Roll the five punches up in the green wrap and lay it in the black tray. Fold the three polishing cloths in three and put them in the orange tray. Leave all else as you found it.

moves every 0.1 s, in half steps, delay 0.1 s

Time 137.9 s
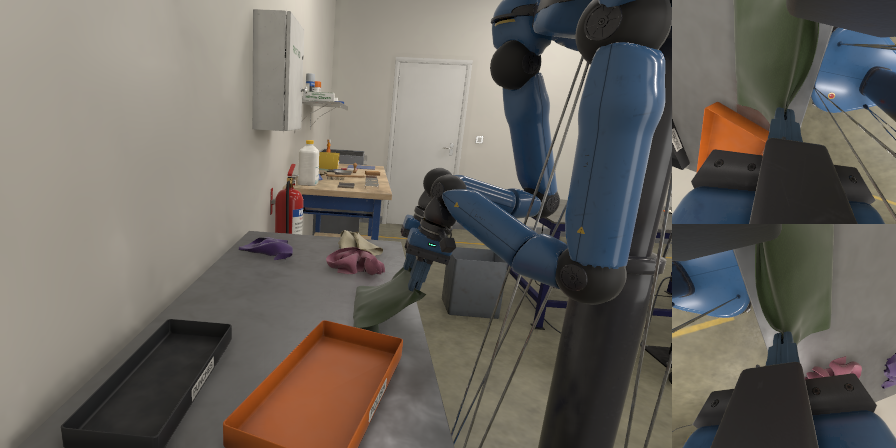C515 R551597511478598502403478508002e639550533 L548597476478598502597522492002e601557409

R516542498500500492500 L516542498500500492500
R514546500500500492500 L516546498500500492500
R513548501500500492500 L513548498500500492500
R511546500500500492500 L513546498500500492500
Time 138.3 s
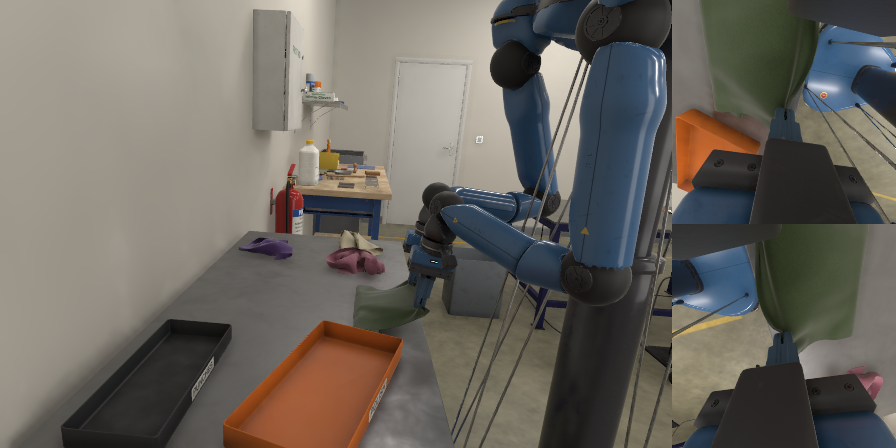C515 R554607511484599502402484508002e640549534 L551607476485599501598515492002e602557408

R510542498498500493500 L510542498500500492500
R508532500500500494500 L507532498
R506520500500500494514 L506520500500500497514
R503510500
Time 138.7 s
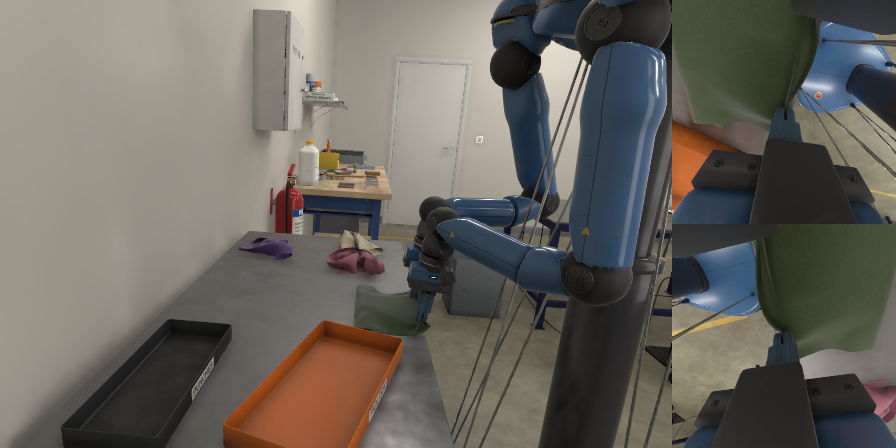C515 R556615510489599501401489508002e639550533 L553615476489599501599511492002e602557408

L500502500
hold
hold
hold
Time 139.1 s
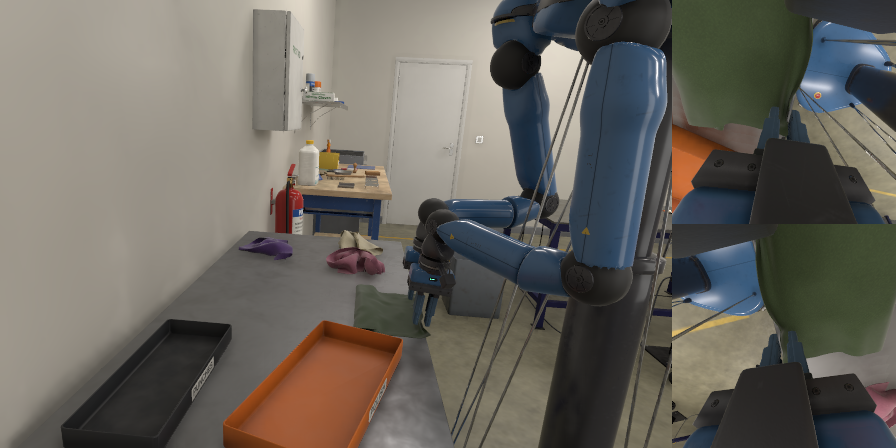C515 R556616510490600501401490508016e638550533 L553616476490599501599510492016e602557408

hold
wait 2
R506500500 L506500500500500497500
R511502500 L511502500
R517504500500500497500 L516504498500500497500
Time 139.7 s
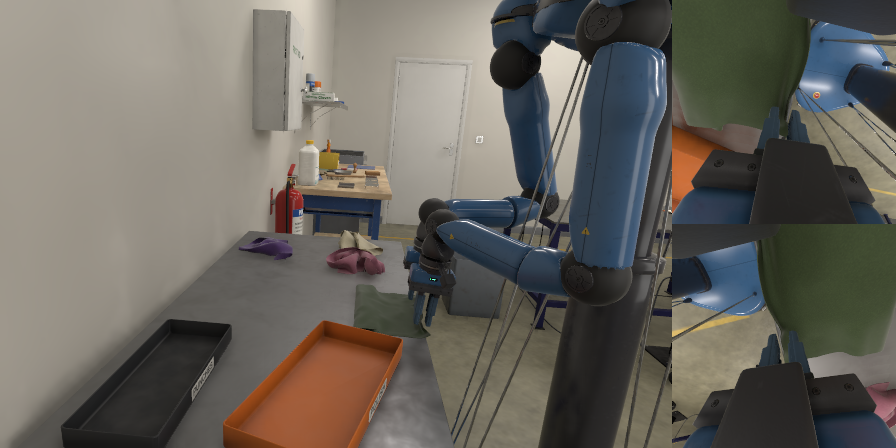C515 R557616510490600501401490508016e638550533 L554616476491600501599509492016e602557408

R518506498499500496500 L520506497499500496500
R517504497499500496500 L518504498
R513504498 L514504500500500497500
R508502500
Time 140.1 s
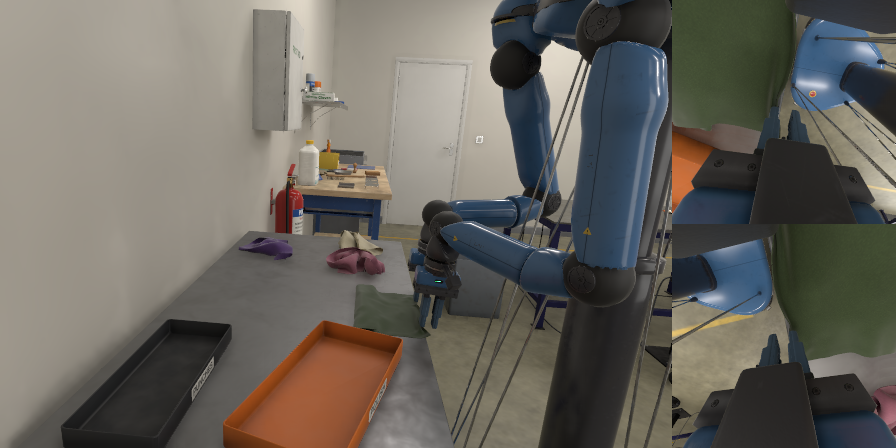C515 R560617510493600500401493508016e640549534 L558617475493600500599507492016e603557407

hold
hold
hold
R497486500501500499500 L499486499
R496472501 L499474499
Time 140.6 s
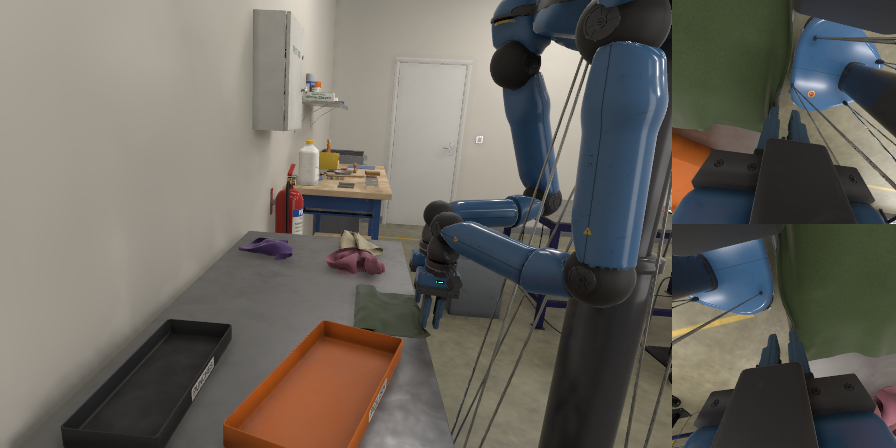C515 R561617510493600500401493508016e641549535 L558617475494600501599506492016e603557406

R494462500500500497500 L496464499500500497500
R492462503499500496540 L493462496500500497540
R478468509500500497540 L477468492500500497540
R462474516500500497540 L462476488500500497540
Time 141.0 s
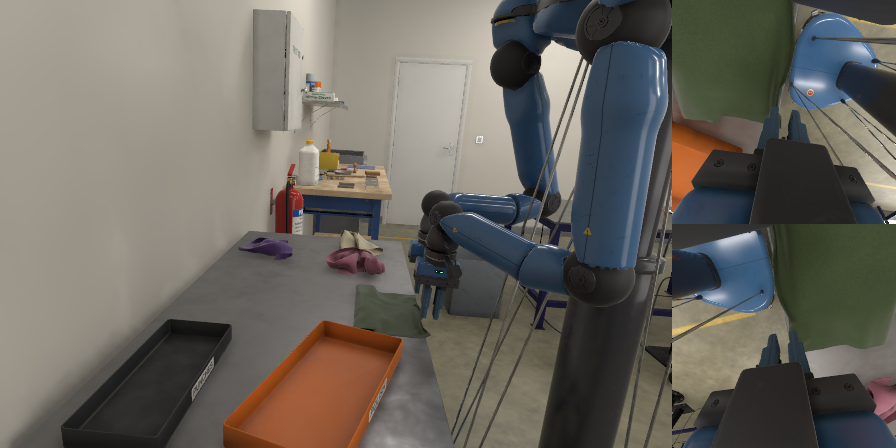C515 R560610510495600500400495508016e640550533 L557610475495600501600505492016e603557407

R447480524501500496540 L442480486500500497540
R431484528501500496540 L429482484499500499540
R427488530500500497530 L425488483497500497540
R430492527500500497500 L428492486499500496537
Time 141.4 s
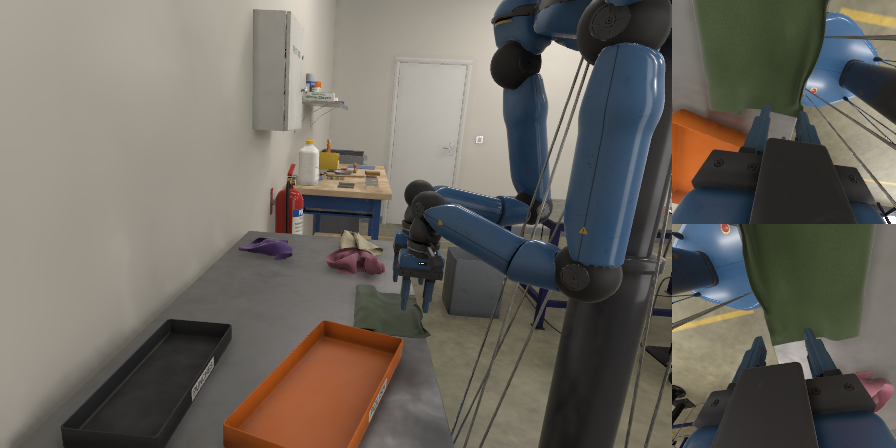C515 R549605515497600501400497508056e629554526 L546605472497600501600503492045e600557412

R438500521 L435500490
R442506517501500499500 L439506491
R445512514 L445512494500500500500
R448516511500500500500 L448516497
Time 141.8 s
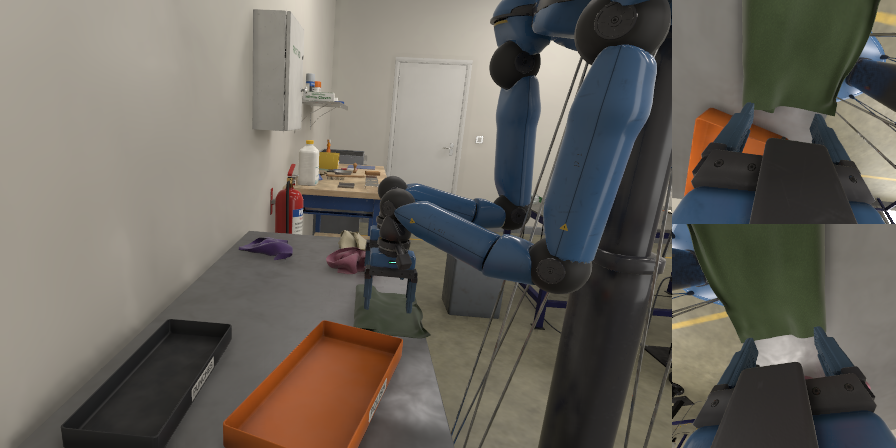C515 R535605520499600500400499508082e614557523 L531605469499600500600501492082e593557419

R459514508499500499500 L458514498499500499500
R472510506 L472510498
R487504504 L487504499
hold
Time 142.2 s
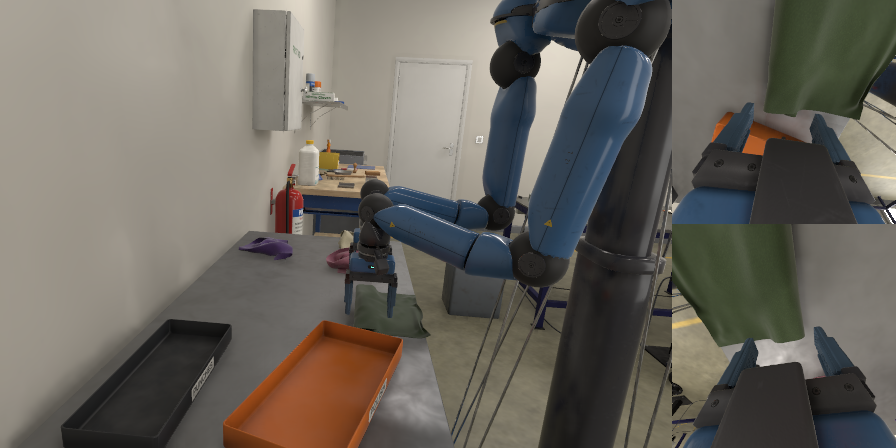C515 R525609522501600500400501508082e605557523 L521609469501600500600499492082e586556423

hold
hold
hold
hold
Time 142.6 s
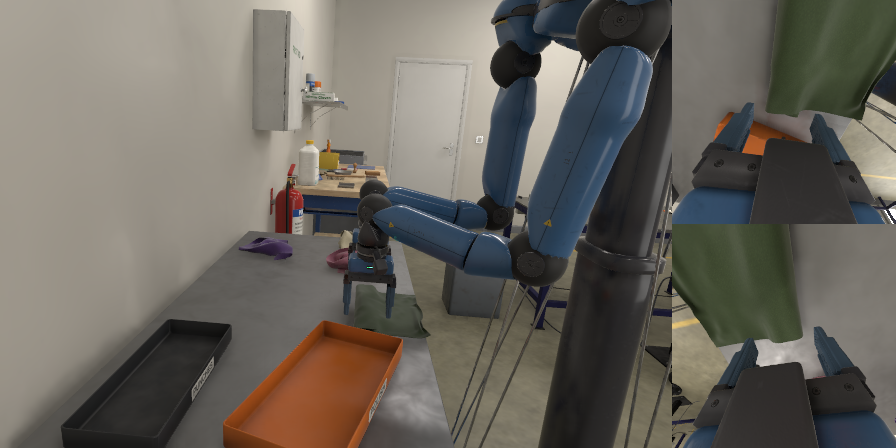C515 R525609523500600500400500508082e605557523 L521608469500600500600500492082e586556423

L499502501
hold
L500500500
hold
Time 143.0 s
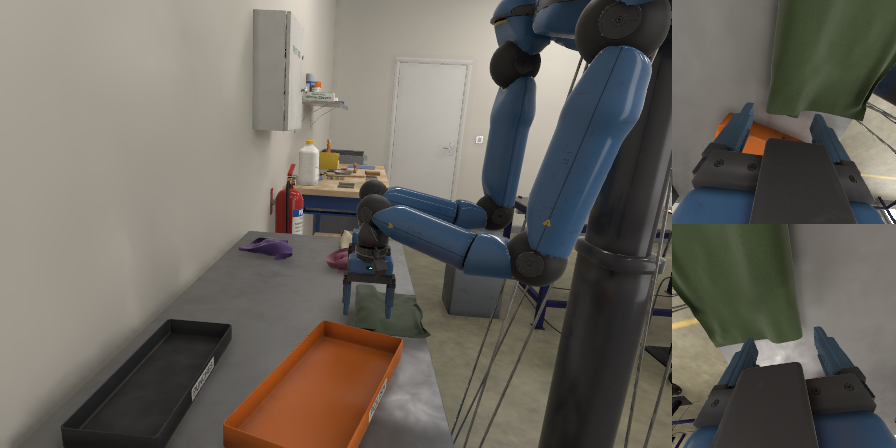C515 R525609523500600500400500508082e605557523 L521609469500600500600500492082e586556423

hold
hold
R499504499501500499494 L500504500500500500494
R499510499 L500508500
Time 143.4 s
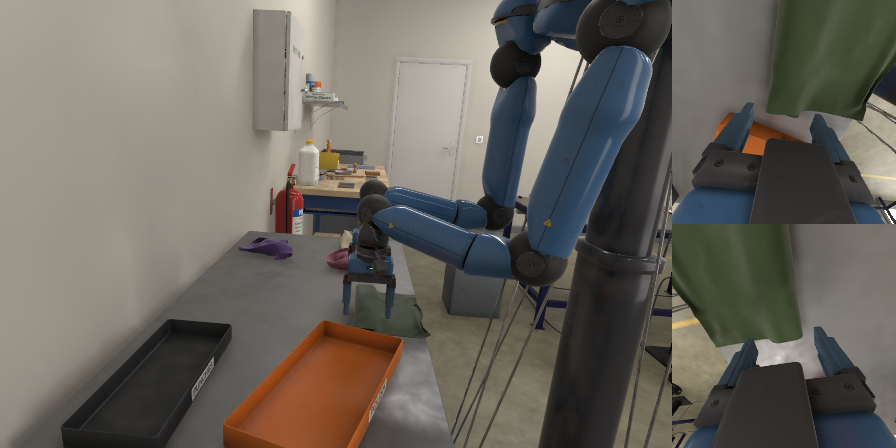C515 R525609523500600500400500508082e604557523 L521609469500600500600500492082e586556423

R500516500 L500516500
R503522500 L500520500
R501524499 L500524500
R499526499 L500526500
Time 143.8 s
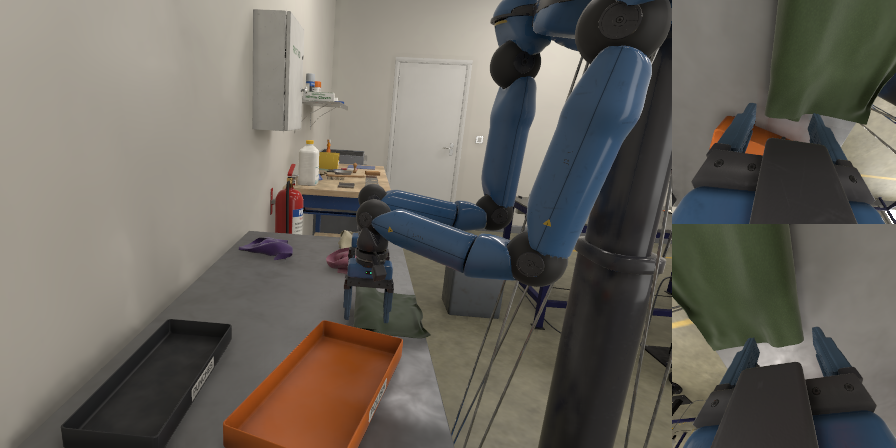C515 R525612522501600500400501508076e605557523 L521612469500600500600500492076e586556423

R499526499 L500526500
R500524500 L499522501
R500516500 L499516501501500501500
R500510500 L500510500
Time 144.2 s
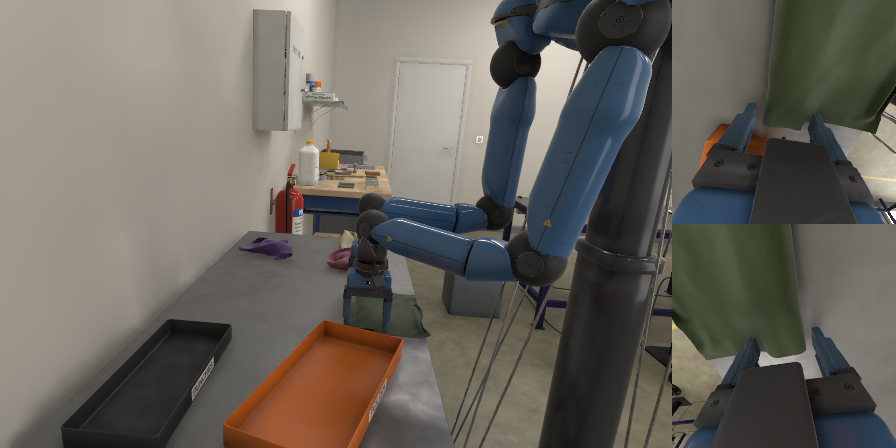C515 R525618522501600500400501508076e604557523 L521618469500600500600500492076e586556423

L501506499
hold
hold
R500500500501500501491 L500498500500500500490
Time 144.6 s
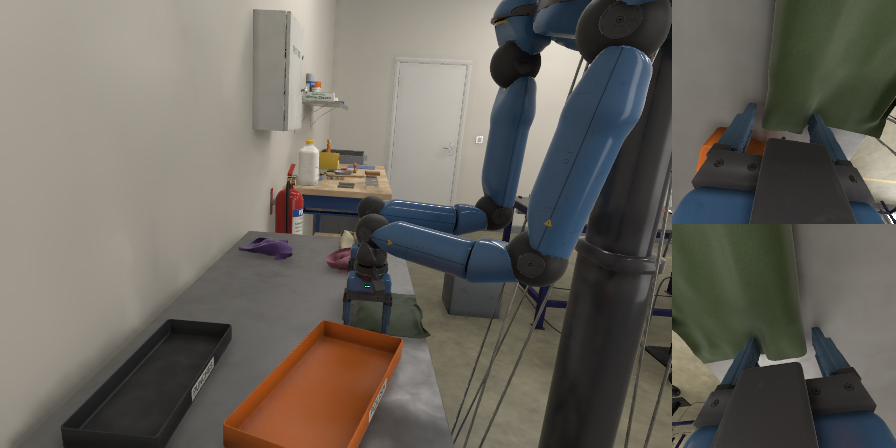C515 R525619522501600500400501508076e604557523 L521619469500600500600500492076e586556423

hold
R501500499 L501500501
hold
hold
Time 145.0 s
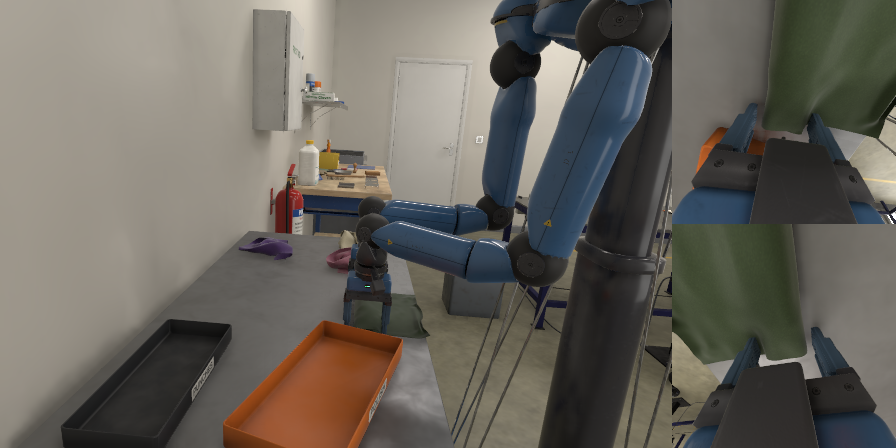C515 R525619522500600501400500508068e605557523 L521619469500600500600500492067e586556423

hold
R500500500500500500490 L500498500500500500491
hold
hold
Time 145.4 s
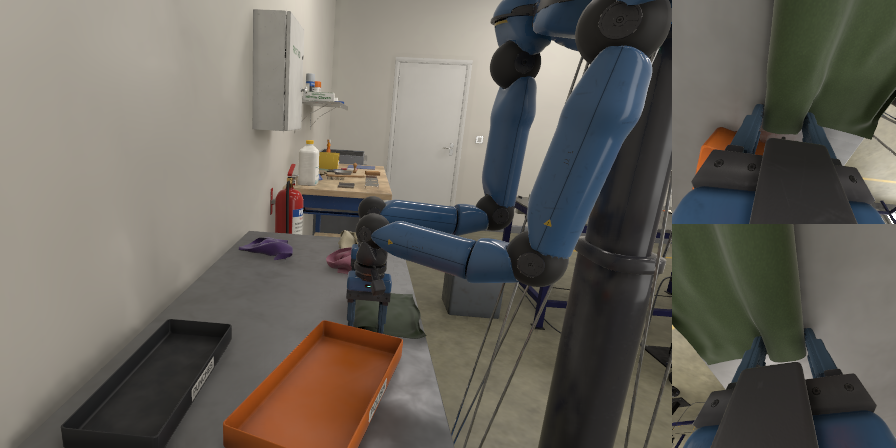C515 R525619522500600501400500508057e605557523 L521619469500600500600500492057e586556423

R500500500500500500490 L500500500500500500490
hold
hold
hold
R500498500500500500490 L499500501500500500490
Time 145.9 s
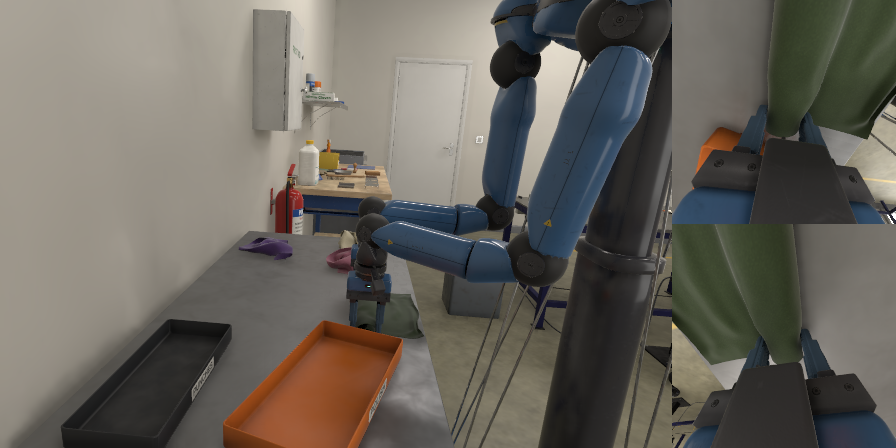C515 R525619522500600501400500508047e605557523 L521619469500600500600500492047e586556423

hold
hold
R500500500
R500500500500500500490 L501500499500500500490
R500500500500500500490
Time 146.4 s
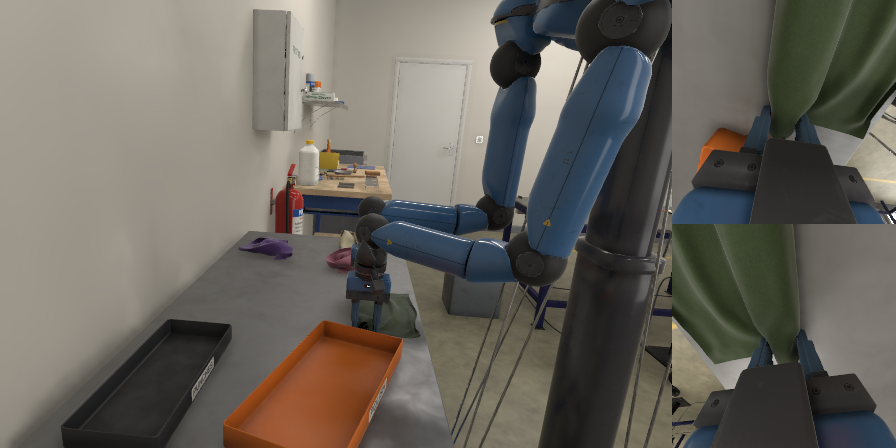C515 R525619522500600501400500508037e605557523 L521619469500600500600500492037e586556423

L500500500
hold
R500500500500500500490 L500498500500500500490
R500500500500500500490 L500498500500500500490
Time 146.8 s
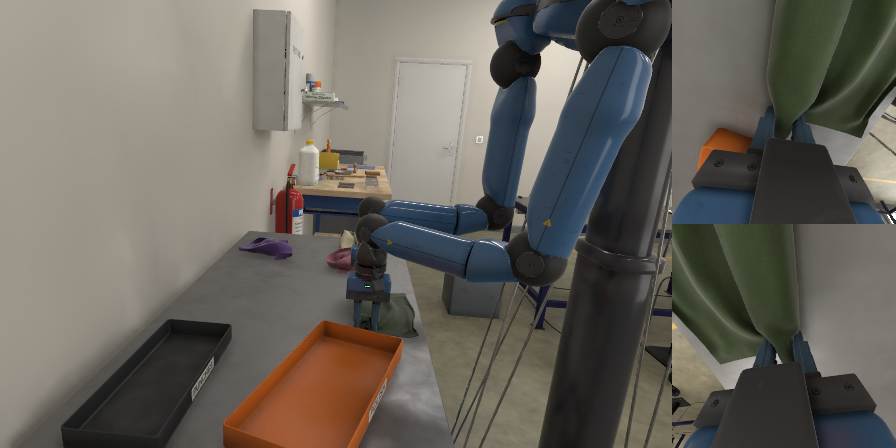C515 R525619522500600501400500508027e605557523 L521619469500600500600500492020e586556423

R501498499500500500490
hold
R500500500
R500500500500500500491 L501500501500500500491
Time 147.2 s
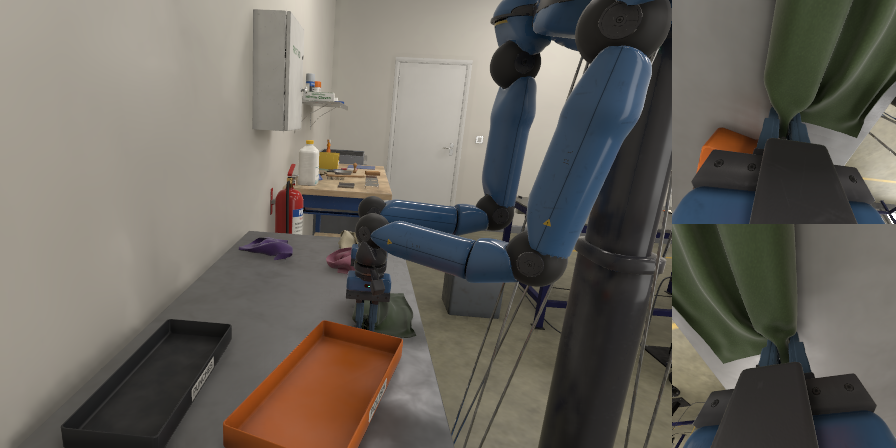C515 R525619522500600501400500508017e605557523 L521619469500600500600500492017e586556423

R500500500500500500491
L500500500
hold
R500500500500500500495 L500500500499500501495
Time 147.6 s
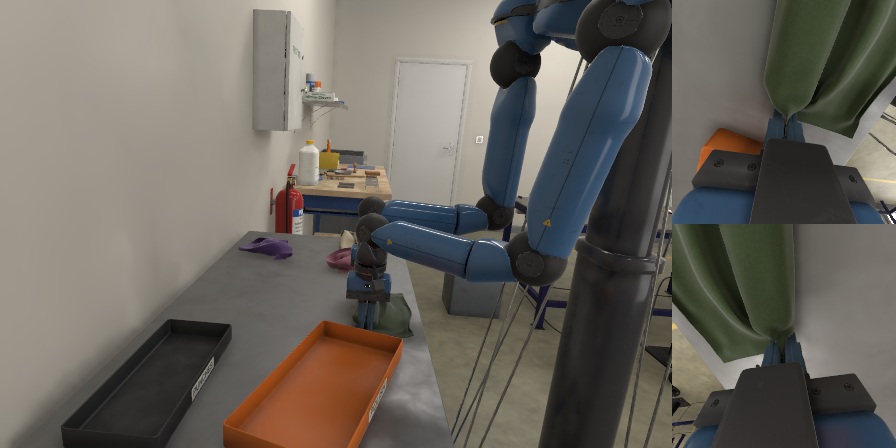C515 R525619522500600501400500508010e605557523 L521619469500600500600500492007e586556423

hold
R500500500 L500500500500500500500
hold
hold
hold
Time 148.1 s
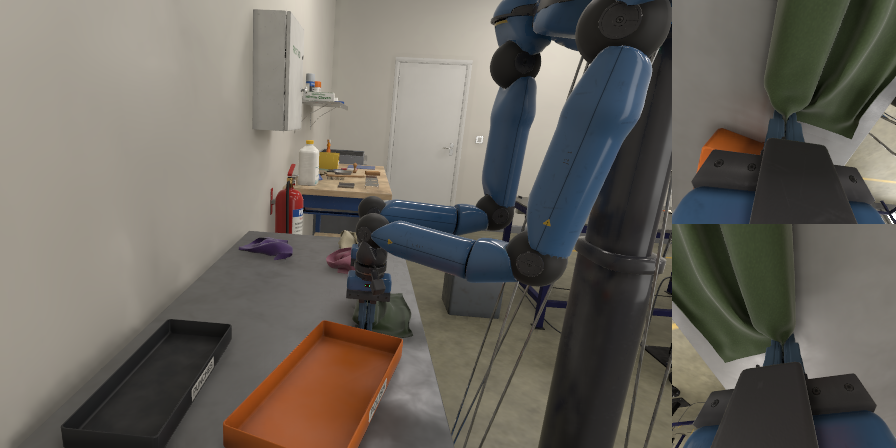C515 R525619522500600501400500508007e605557523 L521619470500600500600500492006e586556423

hold
hold
hold
hold
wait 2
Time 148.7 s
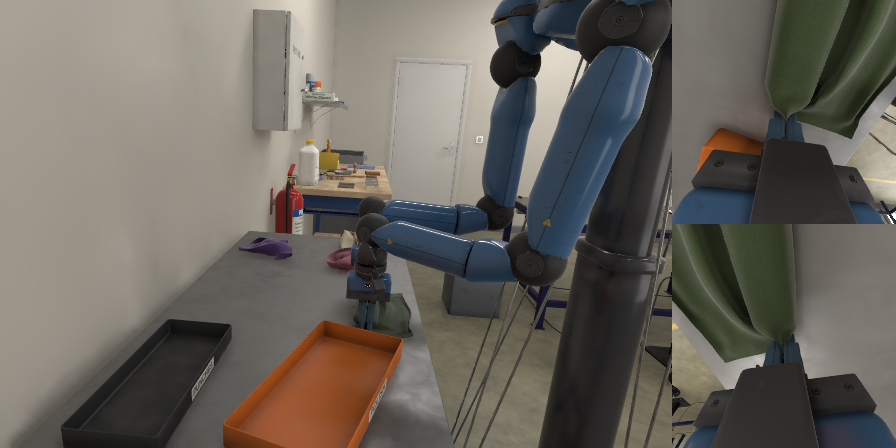C515 R525619522500600501400500508007e605557523 L521619470500600500600500492006e586556423

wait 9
R500498500 L499498499
R497496500 L497496500
R494492500 L496490501
R494488500 L494486500
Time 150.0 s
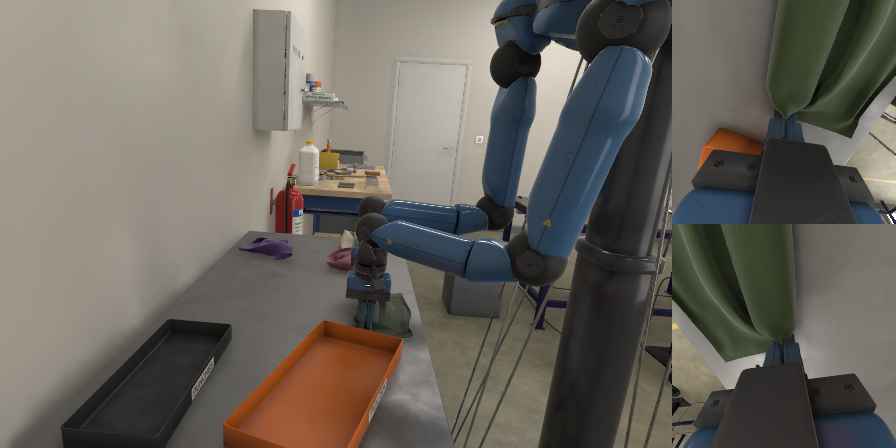C515 R525619522500600501400500508007e605557523 L521619470500600500600500492006e586556423

R493484502499500501500 L493484499
R492482500 L492484500
R493480499 L492482503
R491480497 L492480503
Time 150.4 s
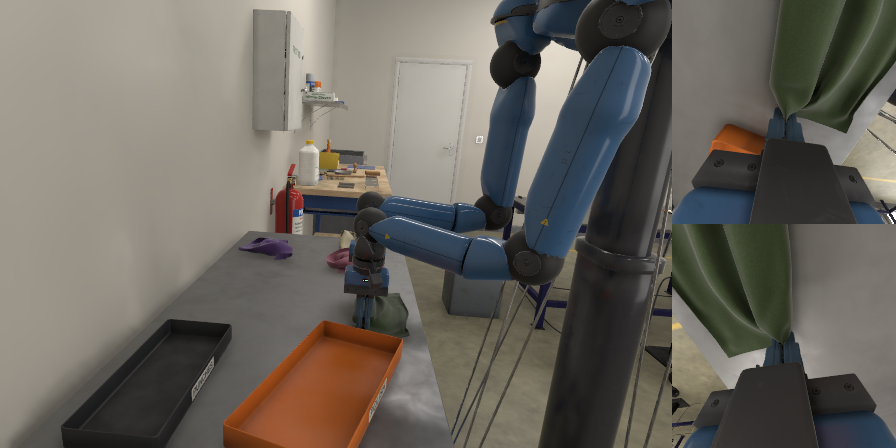C515 R523615522500600500400500508007e603557523 L519615470500600500600500492006e584556424

R490480499 L492480500
R492480500 L492480500
R493482502 L493482502
R494484500 L496484501
